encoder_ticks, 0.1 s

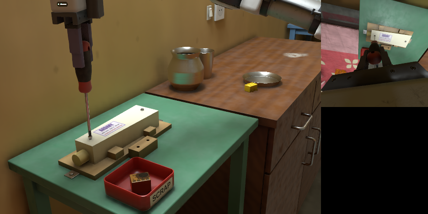R joints 2 106 -78 68 -80 106 -134, 740 328 1013, 2 0 -100, 40 -92 1, 31. Torso joints 536. Base. Camera 243 770 1179, 54 -75 -39, -82 -57 -3
2076,3258,1161,2827,1143,3259,521,31,536,0,0,2048

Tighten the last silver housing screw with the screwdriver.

2071,3263,1139,2815,1164,3248,851,21,536,0,0,2048
